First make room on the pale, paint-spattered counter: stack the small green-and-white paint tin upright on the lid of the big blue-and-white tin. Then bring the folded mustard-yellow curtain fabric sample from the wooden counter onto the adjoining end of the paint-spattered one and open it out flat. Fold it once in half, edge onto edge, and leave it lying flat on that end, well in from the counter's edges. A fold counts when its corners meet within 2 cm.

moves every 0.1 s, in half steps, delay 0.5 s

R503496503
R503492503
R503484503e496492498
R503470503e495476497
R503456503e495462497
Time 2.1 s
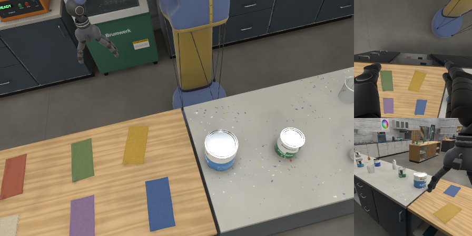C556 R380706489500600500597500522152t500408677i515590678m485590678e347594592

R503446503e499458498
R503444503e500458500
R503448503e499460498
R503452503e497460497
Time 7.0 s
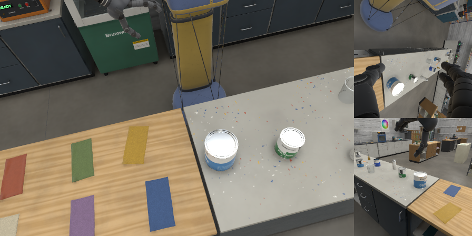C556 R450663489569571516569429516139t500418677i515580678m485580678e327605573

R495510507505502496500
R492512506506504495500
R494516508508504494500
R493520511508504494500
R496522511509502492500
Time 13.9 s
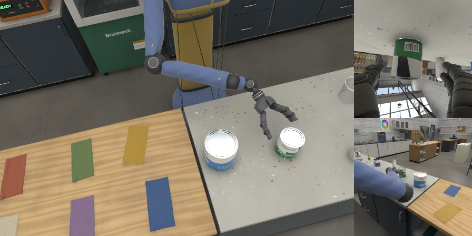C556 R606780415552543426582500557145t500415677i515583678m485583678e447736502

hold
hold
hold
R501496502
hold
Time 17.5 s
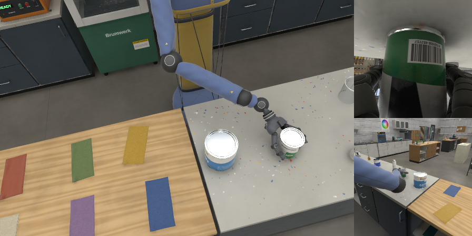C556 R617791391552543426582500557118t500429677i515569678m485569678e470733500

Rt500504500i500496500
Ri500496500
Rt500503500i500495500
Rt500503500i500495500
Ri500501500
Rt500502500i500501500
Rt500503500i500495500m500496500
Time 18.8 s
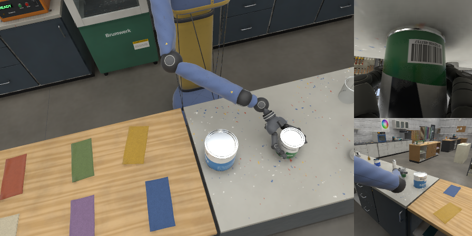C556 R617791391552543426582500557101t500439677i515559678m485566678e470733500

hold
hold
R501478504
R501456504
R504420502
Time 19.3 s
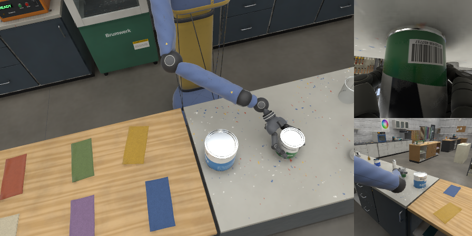C556 R616791391552542426582500557090t500443676i515557678m485553678e470733500

R504394502
R502376506e484462472
R500372506e484462472
R500374503e491464474
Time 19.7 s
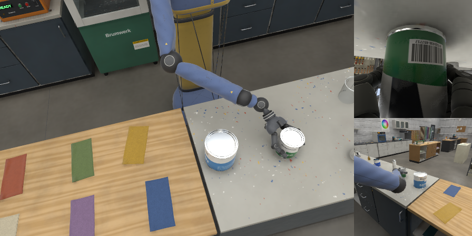C556 R616790391552543426582500557090t500443676i515557678m485553678e470733500

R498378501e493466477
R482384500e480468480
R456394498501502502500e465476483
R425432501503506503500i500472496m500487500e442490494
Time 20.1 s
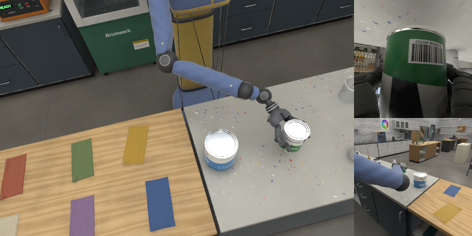C556 R616770391552542425582500557090t500443676i515557678m485553678e465728496

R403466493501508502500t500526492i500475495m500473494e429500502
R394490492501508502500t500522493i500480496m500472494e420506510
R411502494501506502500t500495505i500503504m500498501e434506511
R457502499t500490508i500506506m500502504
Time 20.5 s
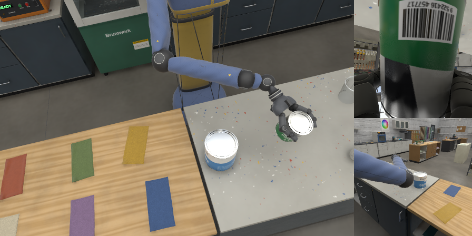C556 R614745391552541425582500557069t500455676i515546677m485549678e460721491

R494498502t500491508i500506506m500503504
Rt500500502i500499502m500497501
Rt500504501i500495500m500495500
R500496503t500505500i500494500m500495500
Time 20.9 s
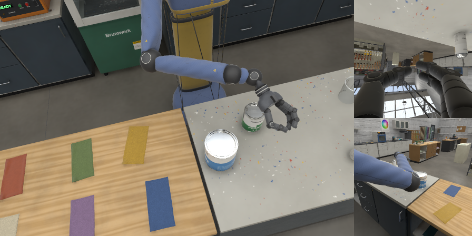C556 R593738389547542423585500552006t500489668i515513672m485522674e445720491

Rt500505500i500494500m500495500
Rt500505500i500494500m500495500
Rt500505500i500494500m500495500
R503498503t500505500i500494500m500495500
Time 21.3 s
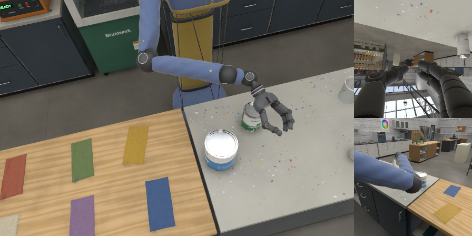C556 R591739389547543423585500552023t500478677i515520679m485526678e441720491

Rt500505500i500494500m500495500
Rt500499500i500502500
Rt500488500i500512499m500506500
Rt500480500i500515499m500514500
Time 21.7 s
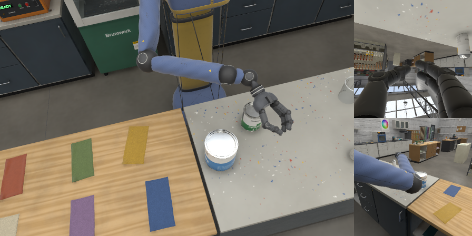C556 R590738389547543423586500552010t500484677i515513678m485520678e441720491

Rt500475500i500521500m500516500
Rt500474500i500524501m500520500
R503498503t500478501i500530501m500527501
Rt500474500i500535500m500534500
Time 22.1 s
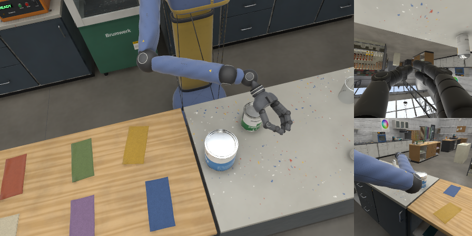C556 R590739389547543423585500552003t500487677i515510678m485515678e441720491

Rt500472499i500533499m500531499
Rt500469499i500530499m500527499
Rt500469499i500528499m500524500
R501496507t500491501i500499499m500502500
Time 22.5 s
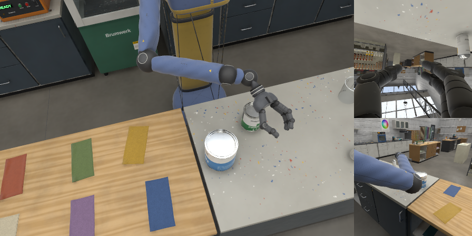C556 R590739389547543423585500552054t500458677i515535679m485535678e441720491

R495498522t500501499i500498499m500501499
R488500542t500501499i500501499m500503499
R480500566t500498498
R474502587500498500500t500497500i500506500
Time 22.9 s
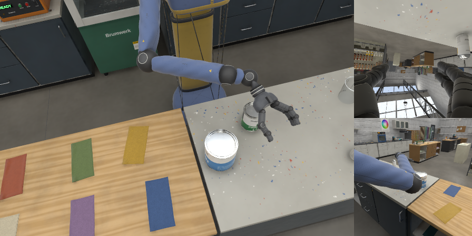C556 R591739389547543423586500552127t500424677i515574679m485572679e441720491

R470504601
R468506608
R469506610e441512526
R470506607499498498500
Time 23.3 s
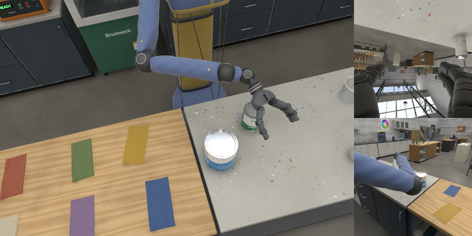C556 R588739394547543423586500552140t500417677i515579678m485579678e438721493

R470504607
R468506608
R468508608
R468516605500498500500e451492513
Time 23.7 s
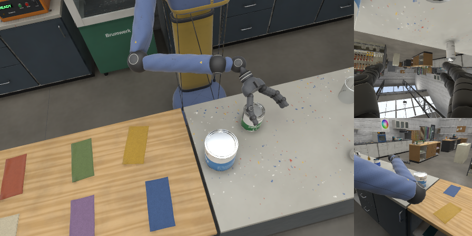C556 R582740412547543423585500552145t500415677i515583678m485583678e427726498

R467526601e454484507
R469542594
R472566579
R477586559
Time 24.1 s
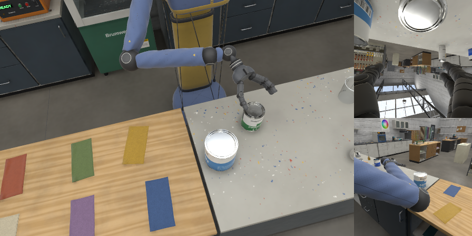C556 R573741437548542423585500553145t500415677i515583678m485583678e415727503

R483598538e495524522
R491604521e501528523
R503600500e510530521
R511592488e514530517
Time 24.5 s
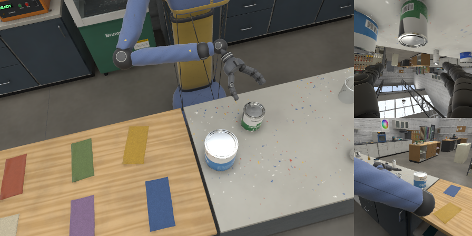C556 R566748457549542424584499554145t500415677i515583678m485583678e406725504

R512568487e512520511
R509544489
R506520498
hold
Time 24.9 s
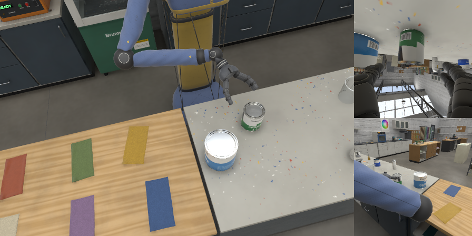C556 R563769463549542424584500554145t500415677i515583678m485583678e406729508

hold
R501496502
R503498497t500505500i500495500m500496500
R508506485t500506501i500496501m500496501
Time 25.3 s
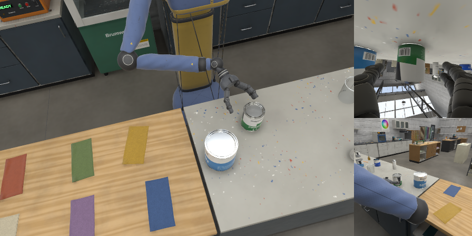C556 R565783460549542424584500554145t500415677i515583678m485583678e409734511

R515512471t500516503i500488503m500488503
R524518454t500501500i500498500m500498500
R529520444t500510502i500490502m500490502
R527516446t500494497i500504498m500504498e524494485
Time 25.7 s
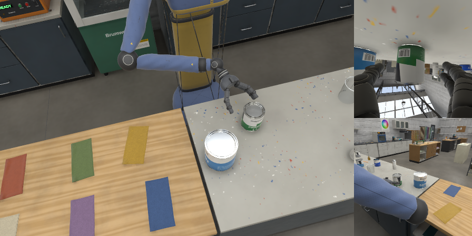C556 R565783460549542424584500554145t500415677i515583678m485583678e409735511

R527512454t500504500i500496500m500496500
R528506458t500493498i500506498m500506498
R526504460
R526500462
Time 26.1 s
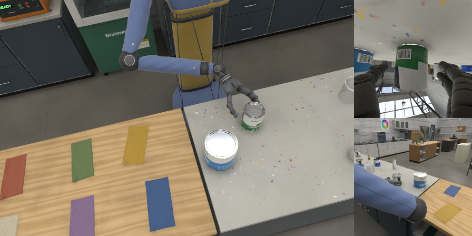C556 R569787452549542424584500554127t500425679i515575680m485575680e412735510

R522500471t500498499
R513498484
hold
hold
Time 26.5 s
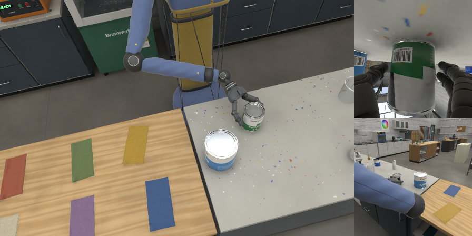C556 R574789441549542424584500554128t500424678i515575679m485575679e417735508

Rt500506500i500495500m500495500
hold
Ri500495500m500495500
Rt500502500i500495500m500495500
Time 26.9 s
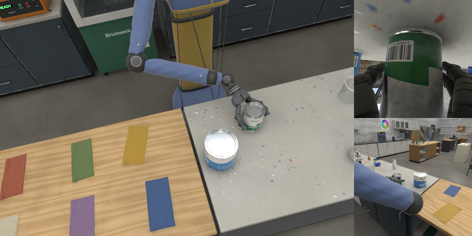C556 R578790436549542424584500554134t500421677i515578678m485578678e422735507

Ri500495500m500495500
Rt500502500i500495500m500495500
Rt500503500i500495500m500495500
Rt500503500i500494500m500495500
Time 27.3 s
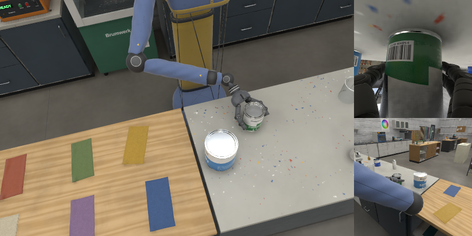C556 R578790436549542424584500554126t500426677i515574678m485574678e422735507

Rt500503500i500494500m500495500
Rt500504500i500494500m500495500
Rt500504500i500494500m500495500
Rt500504500i500499500m500494500
Rt500504500m500494500
Rt500504500m500495500
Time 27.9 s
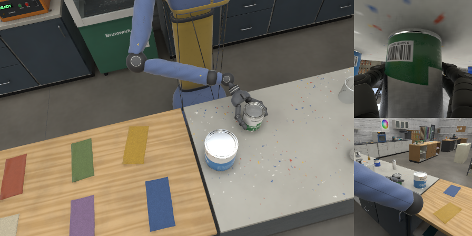C556 R578790436549542424584500554114t500429677i515566678m485566678e422735507

Rt500504500m500495500
Rt500501500i500498500m500499500
Rt500513500i500488500m500489500
Rt500526499i500478500m500480499
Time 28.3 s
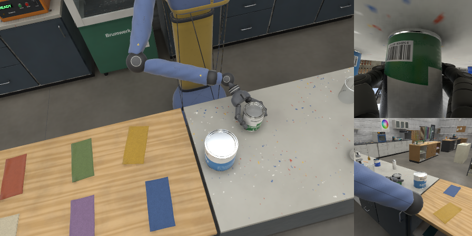C556 R578790436549542424584500554105t500434677i515562678m485560678e422735507

Rt500534497i500472499m500473498
Rm500474497
Rt500533497i500470498m500473497
Rm500472497
hold
R504494505
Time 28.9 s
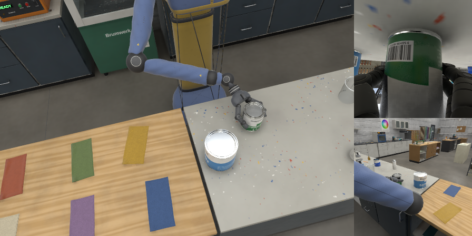C556 R578790436549542424584499554097t500438676i515561678m485555678e421735507

R504480505
R504466505498500501500
R503454503e494482487
R503456503
R500464506
hold
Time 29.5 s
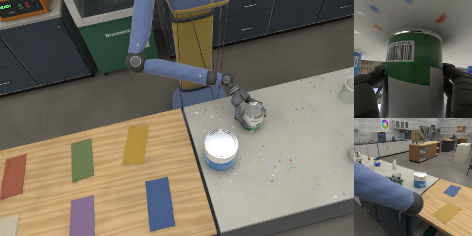C556 R577790436549542424584499554095t500440676i515561678m485555678e421735507

hold
hold
hold
R503492503501500502500
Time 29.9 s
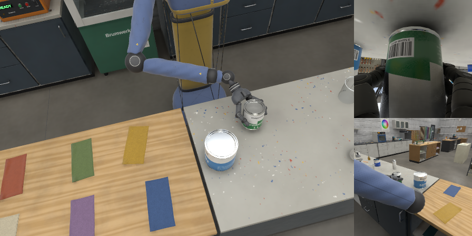C556 R578784436549542424584500554095t500441676i515562678m485555678e420732505

R504492505
hold
hold
R501490504
R501478504
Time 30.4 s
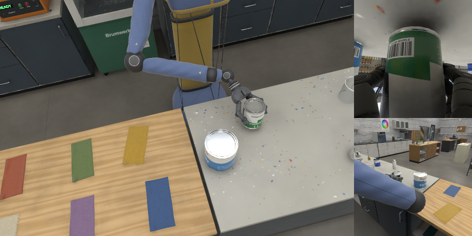C556 R578782436549541423584500554095t500441676i515562678m485555678e420732505

R501462504
R501440504503500500500
R501422504
R501406504e487474485
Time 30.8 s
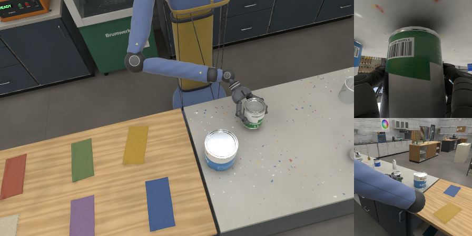C556 R578782436549542423584500554095t500441676i515562678m485555678e420732504

R501402504501500502500
R500400503
R496400498
R487404488
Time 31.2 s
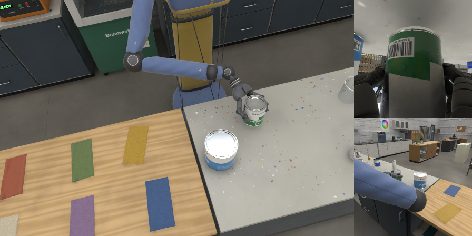C556 R578774436549542424584500554095t500441676i515562678m485555678e419731504

R474412475
R459430461503504503500e474486501
R447448450504508502500e473486502
R441466440504508502500e471490506
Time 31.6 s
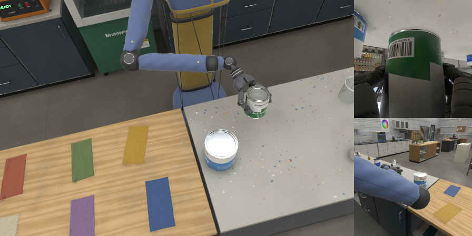C556 R578755436549542424584500554095t500441676i515562678m485555678e417726501

R440482438504506502500e469496510
R437490438503508503500
R437492438503508503500
R437490438503508500500
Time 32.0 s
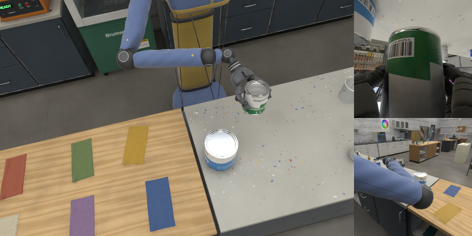C556 R572741430548543423585500553095t500441676i515562678m485555678e413722500

R434492438503506500500
R436492439503506503500
R437490438503508503500e477480498
R437490438504508502500e479480497
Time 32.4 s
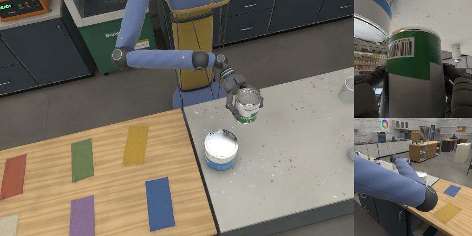C556 R558738415543545421588500548095t500441676i515562678m485555678e406720501

R437492438504508502500e482482497
R444500446
R455510456503504503500
R474518475501504502500
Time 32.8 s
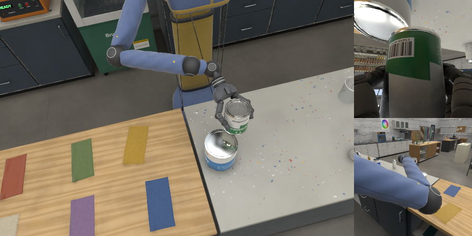C556 R544738400539546420590500544095t500441676i515562678m485555678e400718503

R493520495
R502512506
hold
hold
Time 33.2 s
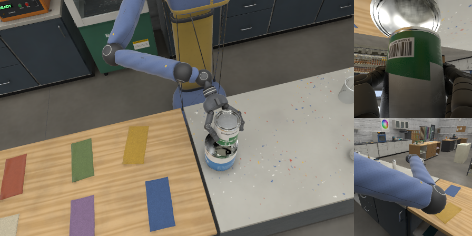C556 R531739387535548419592500540095t500441676i515562678m485555678e396714502

hold
hold
R498502504
R495512504
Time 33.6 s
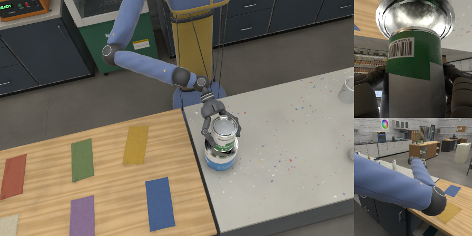C556 R529744384534548419592500539095t500441676i515562678m485555678e395715503

R495514504
R498510504
R501508504
R501506504
R501500504
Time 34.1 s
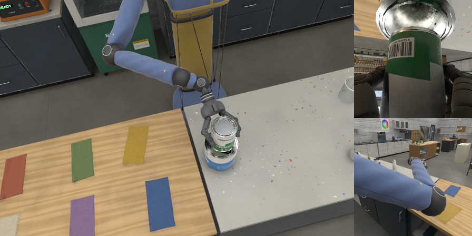C556 R529745384534548419592500538095t500441676i515562678m485555678e395715503

hold
hold
R502496506
R504500505
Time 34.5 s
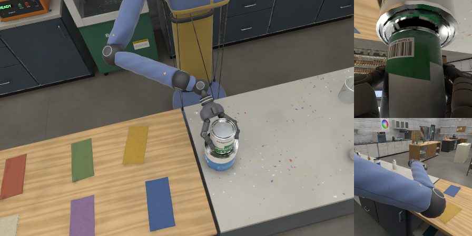C556 R528749384534548419592500539095t500441676i515562678m485555678e395716504

hold
hold
R503504503498500501500t500524499i500477499m500479498
Rt500508500i500492500m500493500
Rt500499500i500501500m500501500
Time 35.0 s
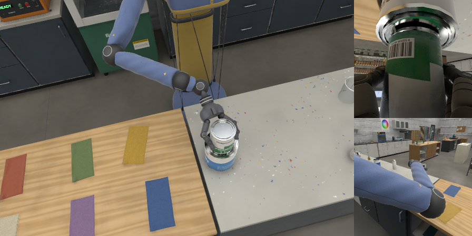C556 R528750384534548419592500538095t500441676i515562678m485555678e395717505

Rt500498500i500502500m500502500
Rt500498500i500503500m500503500
Rt500498500i500504500m500504500
Rt500489501i500511500m500516500
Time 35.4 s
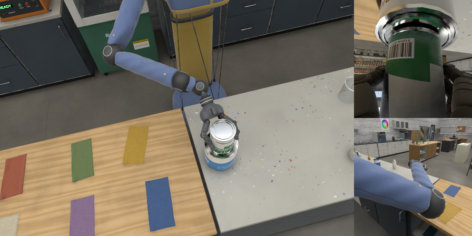C556 R528750384534547419592499538095t500441676i515562678m485555678e395717505

Rt500481500i500517500m500522500
Rt500482500m500520500
Rt500490500
Ri500502500
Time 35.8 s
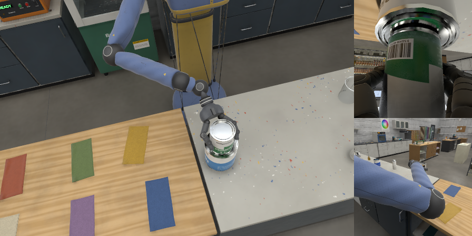C556 R528751384534547419592499538101t500437676i515564678m485557678e395717505

hold
Rt500501500
hold
hold
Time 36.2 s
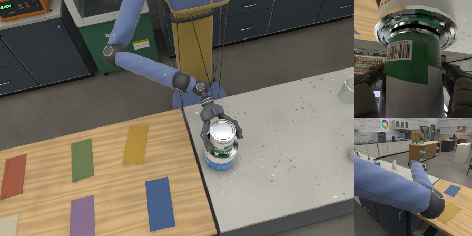C556 R529751384534547419592500539131t500422676i515577678m485574679e395717505

hold
hold
R496494519
R488490539
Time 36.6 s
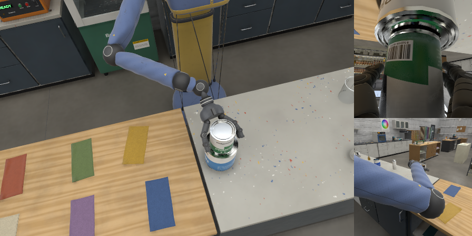C556 R528751384534547419592500538142t500417676i515582678m485582678e395717505

R478486561e458492522
R472484576
R470484583
R469484584
R462488579
R456492571501498502500t500496500i500504500m500504500
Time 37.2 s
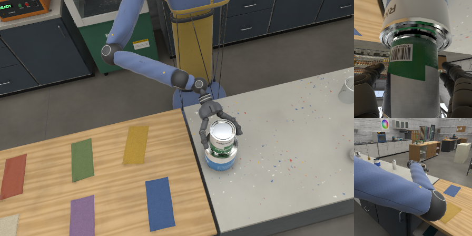C556 R527751387534547419592500538142t500417676i515581678m485582678e393717506

R444502555505490509500e436464533
R434508537511482517500e436446523
R425516519515478521500e440438516
R417522507517476523500
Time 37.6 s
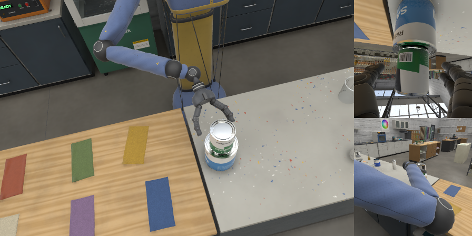C556 R519747406534547419592500538142t500417676i515581678m485582678e381716513

R413526500518476524500
R412524498519476523500
R413526500519474523500
R412526498518474524500
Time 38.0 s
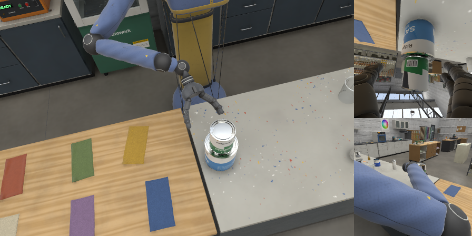C556 R506749415537553424589505546150t500413676i515586678m485586678e368709520

R414526497518476524500
R415526498518476524500
R415526498518476524500
R415526498518476524500e497470490
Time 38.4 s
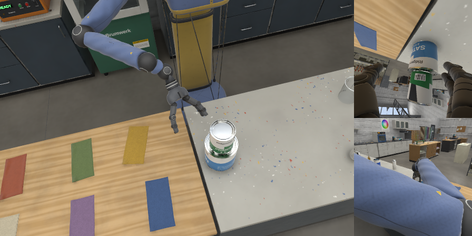C556 R488755416539567437578512562150t500413676i515586678m485586678e358698523

R417526497518476524500e503474485
R417524497515476524500e507476481
R418526499516476526500
R417526497516476526500
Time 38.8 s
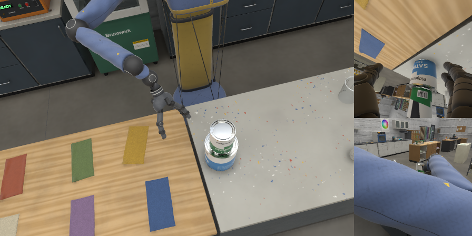C556 R470762415536580453562517576150t500413676i515586678m485586678e354689524

R418526499518476524500
R418528499517476523500
R418528499515476524500
R418528499516476526500e529480463
